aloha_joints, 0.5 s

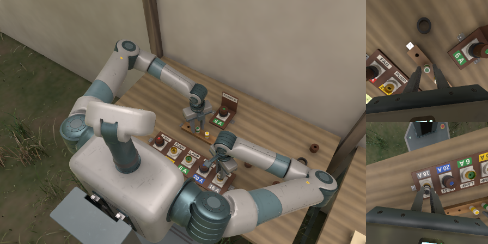R joints 64 36 -89 136 65 -95 123, 381 -128 84, 0 1 -100, 42 91 0, 20. L joints 85 26 -112 105 79 -68 -40, 543 96 52, -1 0 -100, 85 -53 -1, 39. Torso joints 824. Base. Camera -150 -356 1292, 45 35 -82, 56 -83 -4
[1.491, 0.452, -1.957, 1.838, 1.382, -1.186, -0.696, 0.31, 1.117, 0.633, -1.553, 2.376, 1.134, -1.651, 2.152, 0.15, 0.824, 0.000, 0.000, 0.000]

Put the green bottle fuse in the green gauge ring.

[1.487, 0.451, -1.960, 1.835, 1.377, -1.182, -0.696, 0.31, 1.108, 0.635, -1.559, 2.370, 1.119, -1.646, 2.147, 0.00, 0.824, 0.000, 0.000, 0.000]
